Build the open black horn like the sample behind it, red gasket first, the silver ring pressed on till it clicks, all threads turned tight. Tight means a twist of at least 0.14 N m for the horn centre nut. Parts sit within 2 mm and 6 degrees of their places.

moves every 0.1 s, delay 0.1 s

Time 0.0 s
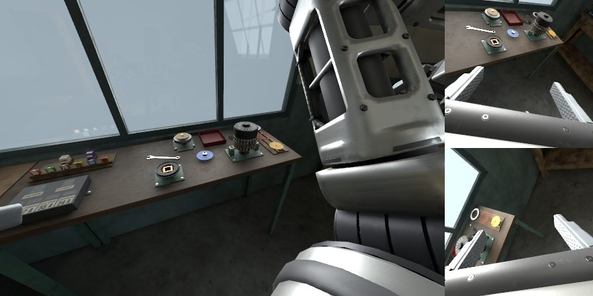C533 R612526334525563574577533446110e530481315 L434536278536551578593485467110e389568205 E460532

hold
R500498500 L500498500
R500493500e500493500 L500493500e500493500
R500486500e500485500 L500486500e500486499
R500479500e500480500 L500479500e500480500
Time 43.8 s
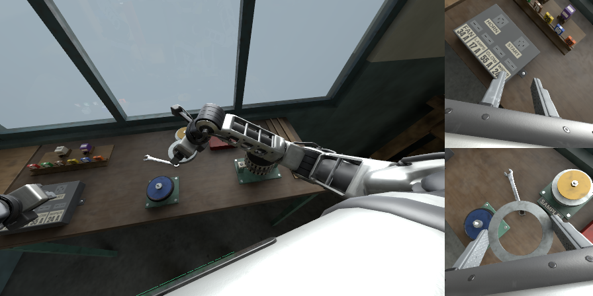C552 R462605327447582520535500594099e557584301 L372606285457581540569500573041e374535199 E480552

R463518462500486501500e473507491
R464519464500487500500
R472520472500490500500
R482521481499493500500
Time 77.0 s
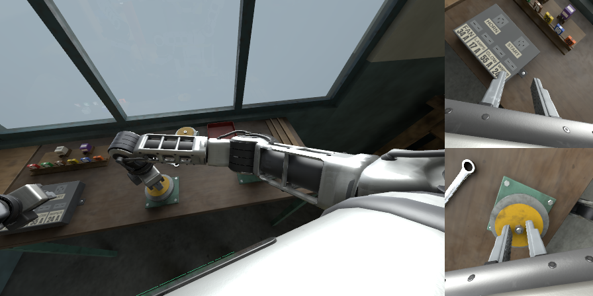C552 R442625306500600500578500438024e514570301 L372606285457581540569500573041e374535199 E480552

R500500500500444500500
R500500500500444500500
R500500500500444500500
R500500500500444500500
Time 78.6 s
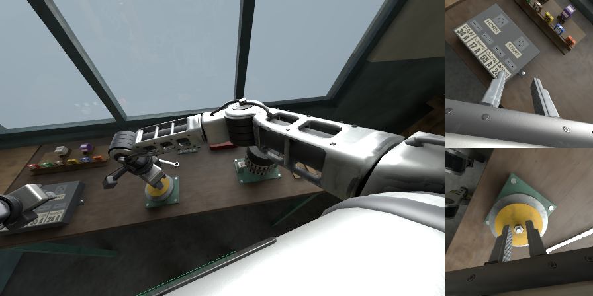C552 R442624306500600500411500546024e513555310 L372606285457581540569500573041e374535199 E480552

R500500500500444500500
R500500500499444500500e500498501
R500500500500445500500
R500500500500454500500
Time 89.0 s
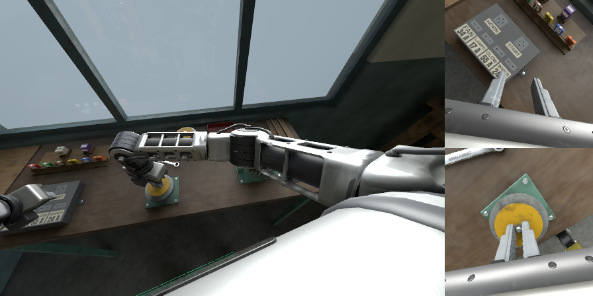C552 R442625306500600499593500463012e514568303 L372607285457581540569500573041e374535199 E480552

R500501500500554500500
R500500500500546500500
R500500500500534500500
R500500500500519500500
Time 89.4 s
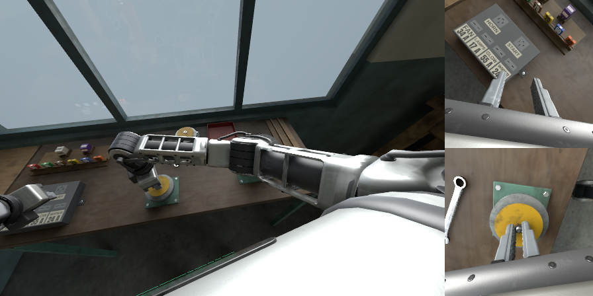C552 R442625306500600500545500411012e514571300 L372607285457581540569500573041e374535199 E480552

hold
hold
hold
R500500500500500500512
hold
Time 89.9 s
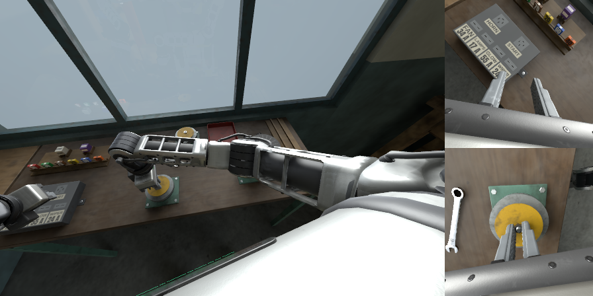C552 R442625306500600500535500406012e514572299 L372607285457581540569500573041e374535199 E480552

hold
R500500500
R500500500500487500500
R500500500500465500500
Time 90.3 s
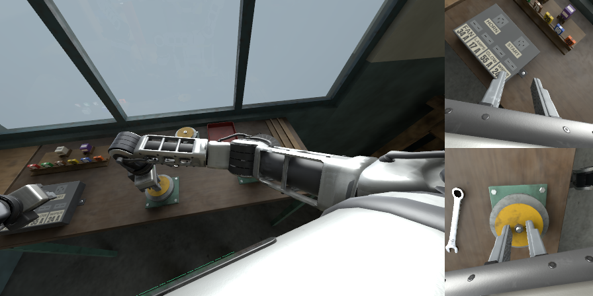C552 R442625306500600500535500406024e514572299 L372607285457581540569500573041e374535199 E480552

R500500500500450500500
R500500500500445500500
R500500500500444500500
R500500500500444500500
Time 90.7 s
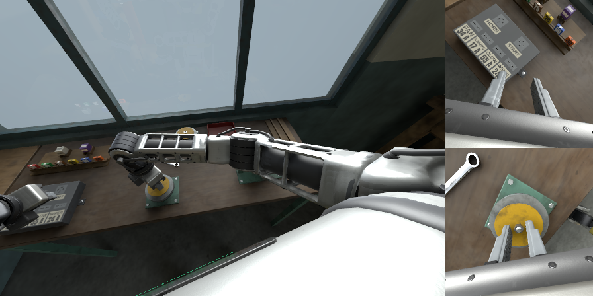C552 R442625306500600500584500446024e514569303 L372607285457581540569500573041e374535199 E480552

R500500500500444500500e500493506
R500500500500444500500
R500500500500444500500
R500499501500444500500
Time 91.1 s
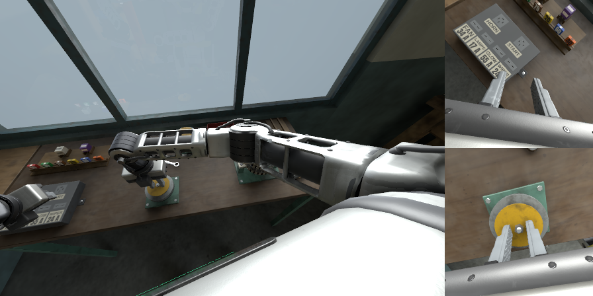C552 R442625306500600500597500526024e514565305 L372606285457581540569500573041e374535199 E480552

R500500500500444500500
R500500500500444500500
R500500500500444500500
R500500500500444500500
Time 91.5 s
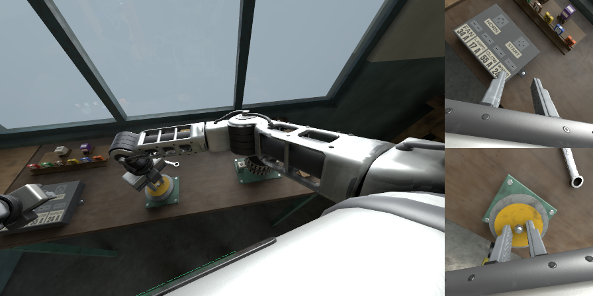C552 R442625306500600500554500584024e514560308 L372606285457581540569500573041e374535199 E480552

R500500500500444500500
R500500500500444500500
R500500500500444500500e499496501
R500500500500444500500
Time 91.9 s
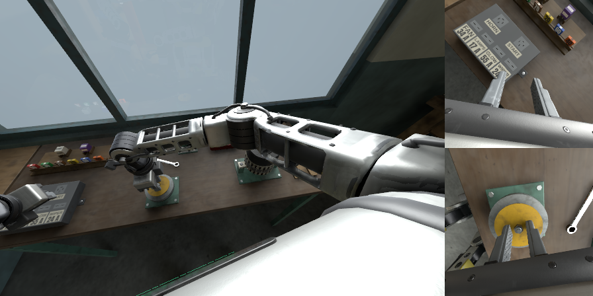C552 R442625306500600500465499594024e513557310 L372606285457581540569500573041e374535199 E480552

R500500500500444500500
R500500500500444500500
R500499500500444499500
R500500500500444500500
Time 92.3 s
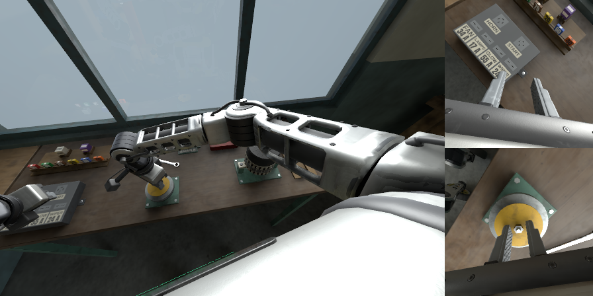C552 R442625306500600500407499537024e513555310 L372607285457581540569500573041e374535199 E480552

R500500500500444500500
R500500500500444500500
R499500500500449500500
R500500500500459500500
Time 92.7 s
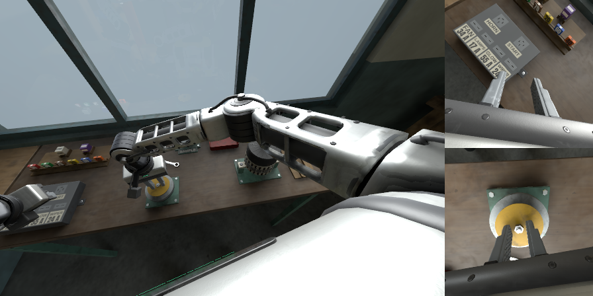C552 R442625306500600500410500456024e512552311 L372607285457581540569500573041e374535199 E480552

R500500500500473500500
R500500500500488500500
hold
hold
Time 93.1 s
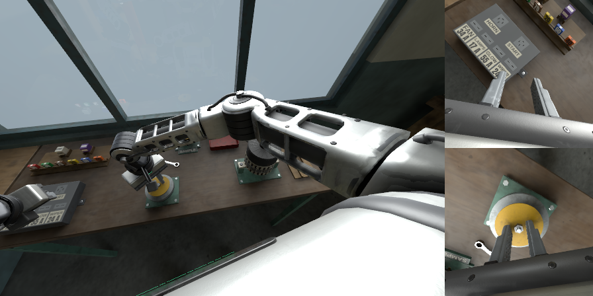C552 R442625306500600500437500423024e512551311 L372607285457581540569500573041e374535199 E480552

R500500500500500500476
hold
hold
hold
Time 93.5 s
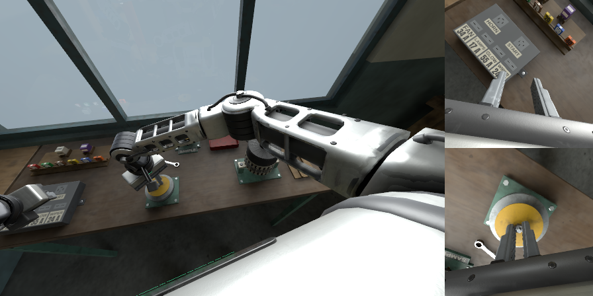C552 R442625306500600500437500422012e512551311 L372607285457581540569500573041e374535199 E480552

R500500500500513500500
R500500500500535500500
R500500500500551500500e503507499
R500500500500555500500
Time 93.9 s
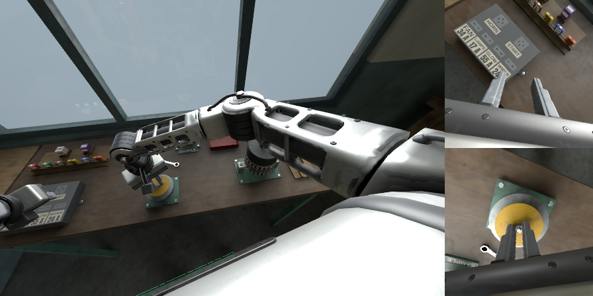C552 R442625306500600500420500440012e512551311 L372607285457581540569500573041e374535199 E480552

R500500500500556500500
R500500500500556500500
R500500500500556500500
R500500500500556500500
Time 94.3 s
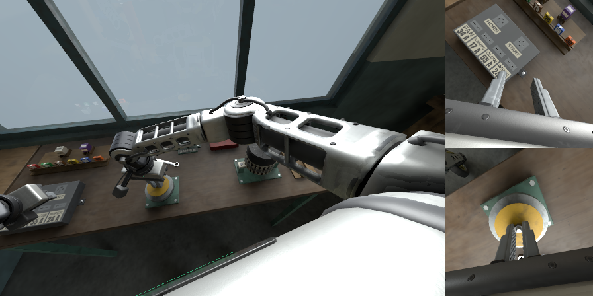C552 R442625306500600500400500508012e512554310 L372606285457581540569500573041e374535199 E480552

R500500500500556500500
R500500500500556500500
R500500500500556501500e503510497
R499500500500557501500
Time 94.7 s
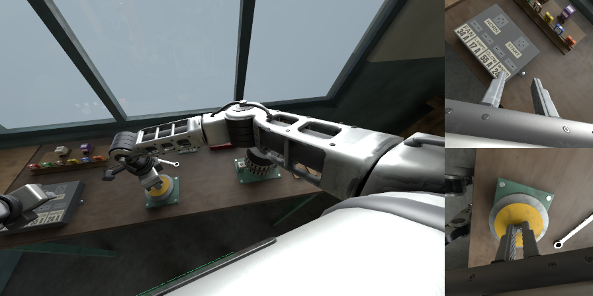C552 R442625306500600500447500585012e513556310 L372606285457581540569500573041e374535199 E480552

R499500500500556500500
R499500500500556500500
R500500500500556501500
R500500501500556501500
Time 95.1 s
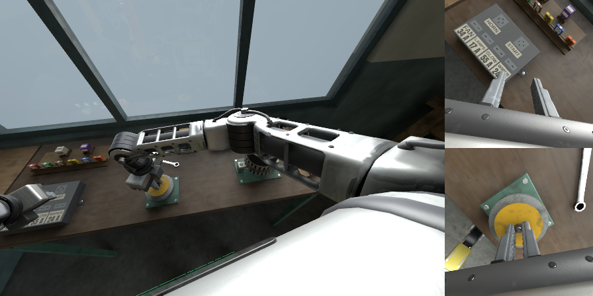C552 R442625306501600500527500596012e513560308 L372606285457581540569500573041e374535199 E480552

R500500501500556500500
R500500501500556500500
R500500501500556500500
R500500501500556500500e501512493
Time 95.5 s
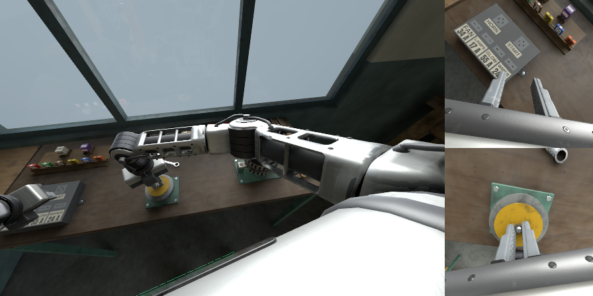C552 R442625306500600500590500545012e514563306 L372607285457581540569500573041e374535199 E480552

R500500501501550500500
R500500501501538500500
R500500501500524500500
hold
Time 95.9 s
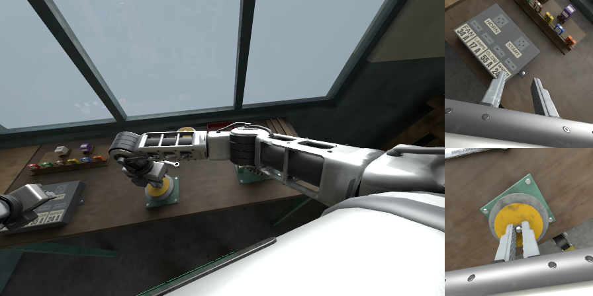C552 R442625305500600500597500475012e514567304 L372606285457581540569500573041e374535199 E480552

hold
hold
R500500501501501500523
hold
